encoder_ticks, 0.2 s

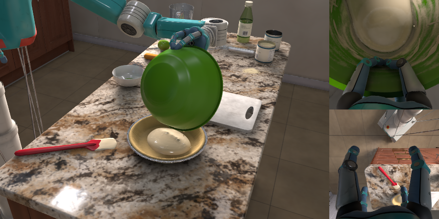R joints 90 16 -64 95 90 -99 6, 352 44 231, 0 0 -100, 0 100 0, 126, tips 0 -73 123, 72 0 123, 0 72 123, -72 0 123. L joints 28 53 19 46 -52 94 40, 509 529 266, 53 -84 7, 73 41 -54, 1, tips 0 8 121, 9 0 121, 0 -7 122, -6 0 122. Torso joints 576. Camera 1230 194 598, -77 33 -54, 38 93 3
3072,2232,1322,3131,3076,922,2118,126,0,-73,123,72,0,123,0,72,123,-72,0,123,2370,2651,2266,2567,1456,3114,2503,1,0,8,121,9,0,121,0,-7,122,-6,0,122,576

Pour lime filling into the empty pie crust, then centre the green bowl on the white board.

3072,2232,1322,3132,3076,922,2118,126,0,-73,123,72,0,123,0,72,123,-72,0,123,2368,2650,2268,2569,1459,3113,2502,0,-3,-14,103,1,3,117,-9,21,99,26,2,90,576
